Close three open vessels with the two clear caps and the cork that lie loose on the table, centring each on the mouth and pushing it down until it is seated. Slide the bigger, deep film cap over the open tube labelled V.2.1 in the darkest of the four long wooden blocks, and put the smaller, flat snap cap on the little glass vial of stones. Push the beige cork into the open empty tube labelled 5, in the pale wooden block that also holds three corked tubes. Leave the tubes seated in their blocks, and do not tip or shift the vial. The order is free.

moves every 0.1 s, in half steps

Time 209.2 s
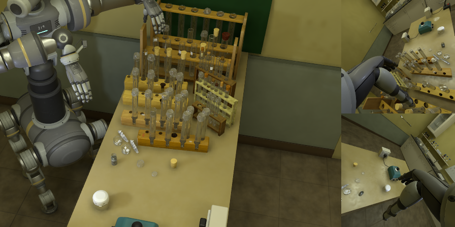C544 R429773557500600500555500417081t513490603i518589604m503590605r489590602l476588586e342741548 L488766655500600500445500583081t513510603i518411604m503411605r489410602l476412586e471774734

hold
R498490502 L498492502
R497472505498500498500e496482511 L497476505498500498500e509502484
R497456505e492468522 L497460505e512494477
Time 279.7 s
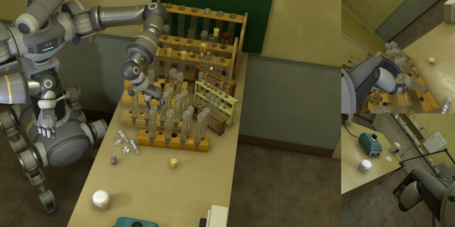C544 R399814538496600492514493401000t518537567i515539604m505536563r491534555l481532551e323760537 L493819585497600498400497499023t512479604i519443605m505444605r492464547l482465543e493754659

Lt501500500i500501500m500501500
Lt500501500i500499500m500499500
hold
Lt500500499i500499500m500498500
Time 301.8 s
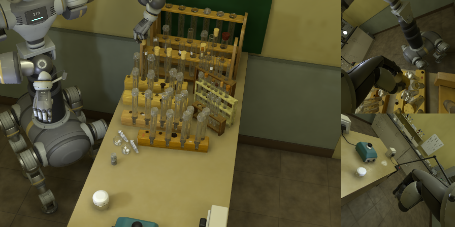C544 R399792538496600492513493401000t518537567i515539604m505536563r491534555l481532551e318745550 L477801680511598513583483554019t513477604i520445605m505446605r492464547l482465543e455764751

hold
hold
L500498500
L501510504
L505530507502500502500
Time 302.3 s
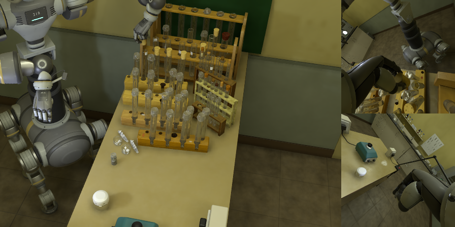C544 R399792538496600492513493401000t518537567i515539604m505536563r491534555l481532551e318745550 L477801681511598514583483554019t513477604i520445605m505446605r492464547l482465543e455763751

L508540511
L506538511502498502500
L504532509502498502500
L503524506
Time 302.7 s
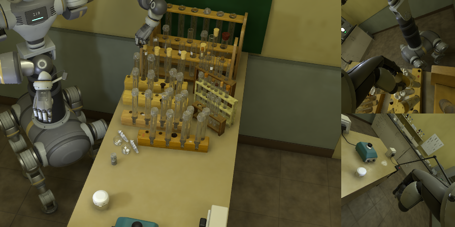C544 R399792538496600492513493401000t518537567i515539604m505536563r491534555l481532551e318745550 L479810683509598516582484554019t513477604i520445605m505446605r492464547l482465543e455763752

L502516502e502504498
L500512500e500508498
L500508500
L498504498
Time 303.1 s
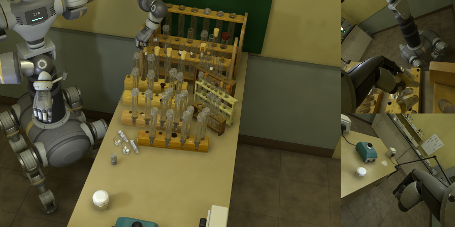C544 R399792538496600492513493401000t518537567i515539604m505536563r491534555l481532551e318745550 L479812683509598516582484554019t513477604i520445605m505446605r492464547l482465543e455764751

L498502498
hold
hold
L500500498
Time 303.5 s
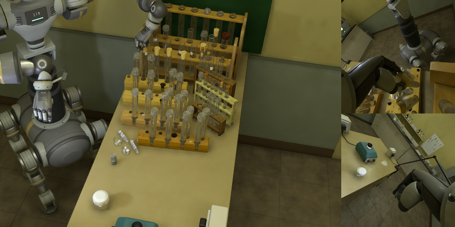C544 R399792538496600492513493401000t518537567i515539604m505536563r491534555l481532551e318745550 L479813683509598516582484554019t513477604i520445605m505446605r492464547l482465543e455764752

hold
L498500498
L498500498500500502500
L500500498498500502500
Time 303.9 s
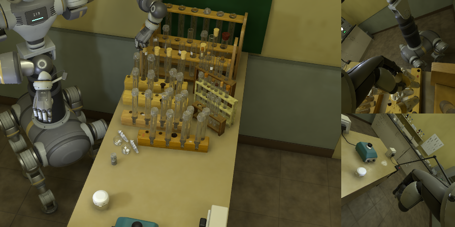C544 R399792538496600492513493401000t518537567i515539604m505536563r491534555l481532551e318745550 L478813682508598516583484554019t513477604i520445605m505446605r492464547l482465543e455764751

L500500500497500505500
L500500502493500505500
L502500502491500508500
L502500502491498508500
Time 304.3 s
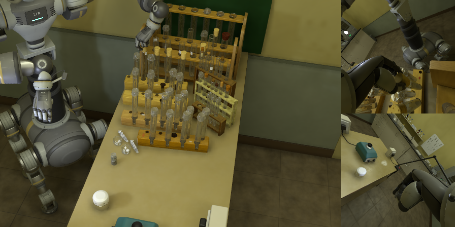C544 R399792538496600492513493401000t518537567i515539604m505536563r491534555l481532551e318745550 L478813683504599511583491555019t513477604i520445605m505446605r492464547l482465543e454764752

L503500504491500508500
L503500504489500508500
L503500504489500508500
L505500503491500508500
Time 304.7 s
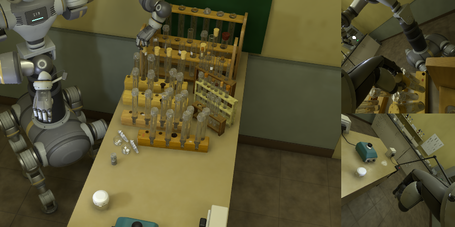C544 R399792538496600492513493401000t518537567i515539604m505536563r491534555l481532551e318745550 L479813683498600503583500555019t513477604i520445605m505446605r492464547l482465543e453765752

L503502504491500508500
L503502504491500508500
L503500504491500508500
L503500504493500507500
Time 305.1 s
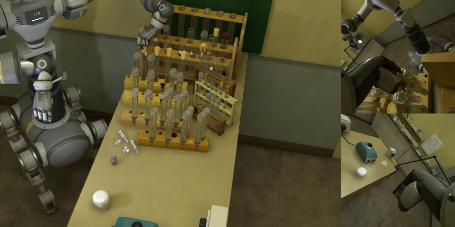C544 R399792538496600492513493401000t518537567i515539604m505536563r491534555l481532551e318745550 L479813684492600496583509555019t513477604i520445605m505446605r492464547l482465543e453766753

L502502502493500507500
L502502502493500507500
L502502502495500505500
hold
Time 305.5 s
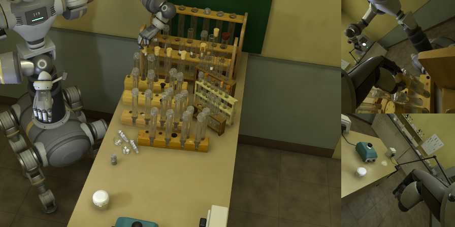C544 R399792538496600492513493401000t518537567i515539604m505536563r491534555l481532551e318745550 L480813684488599492583514555019t513477605i520445605m505446605r492464547l482465543e453766753

Le496506501
L500500502
hold
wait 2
Lt500492498i500504499m500504498
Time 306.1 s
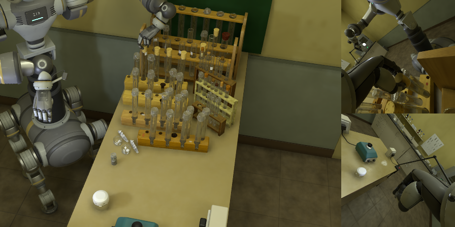C544 R399792538496600492513493401000t518537567i515539604m505536563r491534555l481532551e318745550 L480813684488599492583514555019t513477605i520445605m505446605r492464547l482465543e452767753

Lt501500500i500501500m500501500
Lt500501500i500499500m500499500
hold
Lt500500499i500498500m500499500
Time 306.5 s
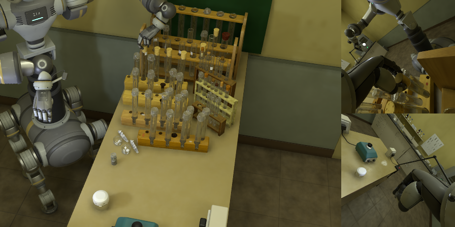C544 R399792538496600492513493401000t518537567i515539604m505536563r491534555l481532551e318745550 L480813684488599492583514555023t513480605i520444605m505445605r492464547l482465543e452767753

Lt500501500m500498500
Lt500505500i500495500m500494500
Lt500506500i500494500m500492500r500500501l501502502
Lt500504500m500494500r500502505l500501504
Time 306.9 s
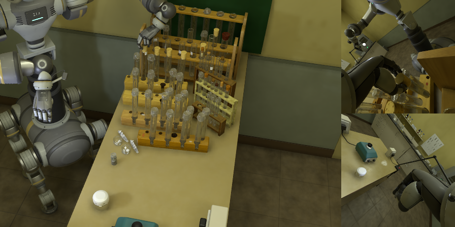C544 R399792538496600492513493401000t518537567i515539604m505536563r491534555l481532551e318745550 L480813684488599492583514555031t513483605i520439605m505439605r492464547l482466543e452767753

Lr500501504l500501504
Lr500502504
Lm501500500r500501504
Lr500501504l500500501
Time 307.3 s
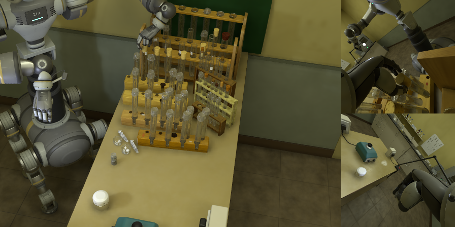C544 R399792538496600492513493401000t518537567i515539604m505536563r491534555l481532551e318745550 L480813684488599492583514555036t513485604i520437605m505437605r492466552l482467547e452767753

Lr500500503l500500501
Ll500500501
Ll500500501
L500494500l501500502
L500484500
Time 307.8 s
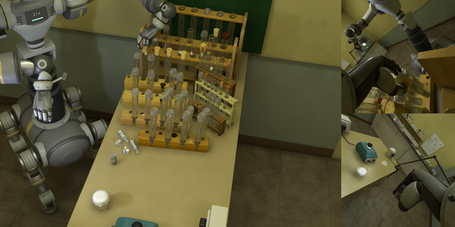C544 R399792538496600492513493401000t518537567i515539604m505536563r491534555l481532551e318745550 L480813684488599492583514555036t513485604i520437605m506437605r492466555l482467549e452767753

L502474502
L502470502
L500474502
L500484500
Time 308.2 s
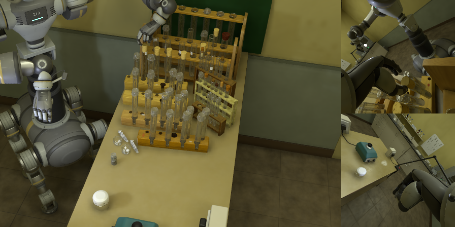C544 R399792538496600492513493401000t518537567i515539604m505536563r491534555l481532551e318745550 L480807684488599492583514555036t513485604i520437605m506437605r492466555l482467550e452766753

L500492500
L500496500
hold
hold
hold
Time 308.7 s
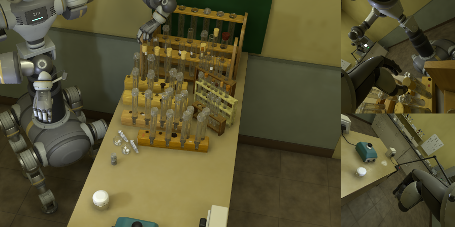C544 R399792538496600492513493401000t518537567i515539604m505536563r491534555l481532551e318745550 L480806684488599492583514555036t513485604i520437605m506437605r492466555l482467550e452766753

Lt503498500i500497500
Lt524486498i501482499m500490502r500500504l500500501
Lt541468488i502460491m500471501r498492529l499500514
Lt540452474i502453481m499451493r494457545l494483533
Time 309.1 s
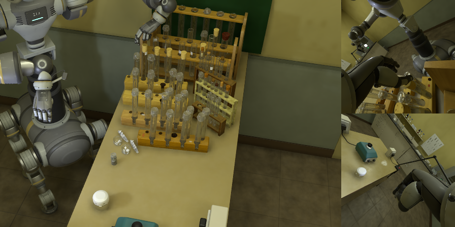C544 R399792538496600492513493401000t518537567i515539604m505536563r491534555l481532551e318745550 L480806684488599492583514555041t545466600i522408602m506417608r492465574l482468558e452766753

Lt517445463i501463479m498451482r493420526l485448531
Lt494454466m498465480r494425502l485435510
Lt491475481i500493493m499483486r500456485l487450492
Lt494493495i499501501m499495495l496481491
